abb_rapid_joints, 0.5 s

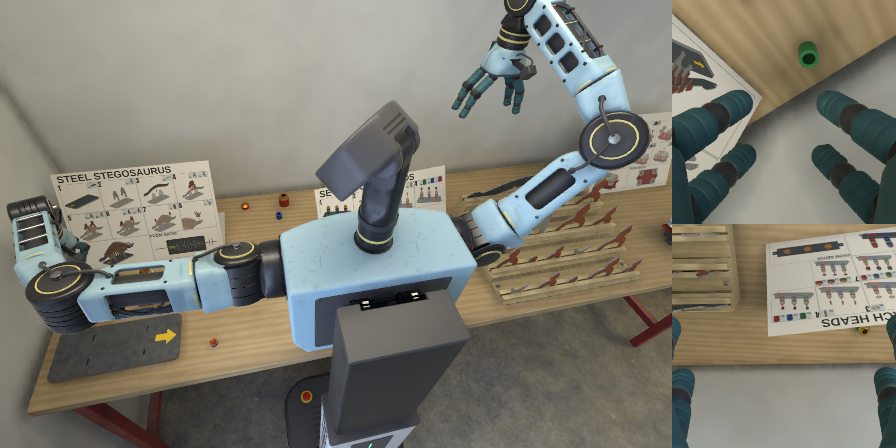R joints 7 139 24 86 144 -115 -73, 328 -341 532, 0 0 -100, 0 100 0, 112, tips 19 -66 131, 19 66 131, -19 66 131, -19 -66 131. L joints 66 97 -75 72 -91 69 117, 361 710 142, 16 19 -97, -78 62 0, 35, tips 19 26 131, 19 -25 131, -19 -25 131, -19 26 131. Torso joints 777. Base. Camera -317 171 922, 65 -18 -74, -21 -98 5
T_ROB_R: MoveAbsJ [7.1,139.3,24.5,86.2,143.6,-115.4,-72.5], vmax, fine, tool0;
T_ROB_R: g_MoveTo 111.7;
T_ROB_R: Set_thumb [18.6,-65.8,131.2];
T_ROB_R: Set_index [18.6,65.7,131.2];
T_ROB_R: Set_middle [-18.6,65.7,131.2];
T_ROB_R: Set_ring [-18.6,-65.7,131.2];
T_ROB_L: MoveAbsJ [65.9,97.4,-75.3,71.8,-90.7,69.3,117.4], vmax, fine, tool0;
T_ROB_L: g_MoveTo 34.9;
T_ROB_L: Set_thumb [18.6,25.8,130.8];
T_ROB_L: Set_index [18.6,-25.3,130.6];
T_ROB_L: Set_middle [-18.6,-25.3,131.0];
T_ROB_L: Set_ring [-18.6,25.6,130.8];
Set_torso [776.6];
Set_base [0.0,0.0,0.0];

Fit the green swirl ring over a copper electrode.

T_ROB_R: MoveAbsJ [7.3,139.2,24.4,86.4,143.6,-115.5,-72.5], vmax, fine, tool0;
T_ROB_L: MoveAbsJ [60.4,86.4,-77.4,57.8,-98.5,66.8,155.3], vmax, fine, tool0;
T_ROB_L: Set_index [18.6,-25.4,130.6];
T_ROB_L: Set_middle [-18.6,-25.8,130.9];
Set_base [-0.1,0.0,0.0];
